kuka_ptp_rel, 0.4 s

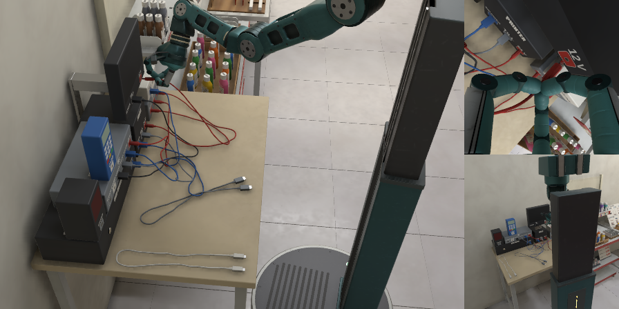R joints 25 44 53 36 -104 28, 648 -151 216, 54 5 -84, 48 -84 26, 0, tips 0 -9 137, 7 4 134, -7 4 138. Torso joints 839. Base. Camera 69 1140 1220, 18 -70 -69, -97 -26 1

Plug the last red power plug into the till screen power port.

PTP_REL {A1 -0.13, A2 0.53, A3 -1.54, A4 0.31, A5 1.89, A6 -0.56}
